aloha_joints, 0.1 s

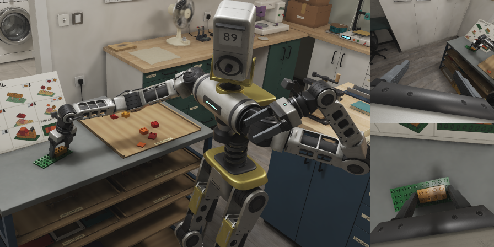R joints 53 36 -40 56 -145 85 67, 579 -431 25, 16 -28 -95, -87 -49 0, 75. L joints 101 132 -35 132 -40 79 -10, 201 344 453, 80 -30 -52, -42 -90 -13, 110. Torso joints 463. Base. Camera 868 1095 985, -45 -76 -47, -88 48 7
[1.757, 2.309, -0.607, 2.299, -0.690, 1.385, -0.182, 1.00, 0.927, 0.633, -0.703, 0.985, -2.537, 1.491, 1.166, 0.69, 0.463, 0.000, 0.000, 0.000]

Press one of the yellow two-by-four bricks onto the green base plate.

[1.758, 2.309, -0.608, 2.300, -0.690, 1.385, -0.182, 1.00, 0.928, 0.633, -0.703, 0.985, -2.538, 1.491, 1.169, 0.71, 0.464, 0.000, 0.000, 0.000]
